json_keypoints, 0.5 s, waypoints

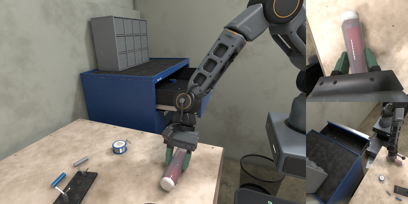R 458 301 37, 5 41 -91, 100 1 6, 44. Camera 322 720 407, 42 -84 -36, -90 -43 -5
{"arm": {"points": [451.2, 251.9, 146.9, 425.5, 300.1, 35.4, 489.5, 301.0, 39.5]}}

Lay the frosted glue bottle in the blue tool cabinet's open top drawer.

{"arm": {"points": [455.9, 237.5, 205.5, 433.3, 285.8, 94.2, 491.6, 286.6, 98.0]}}
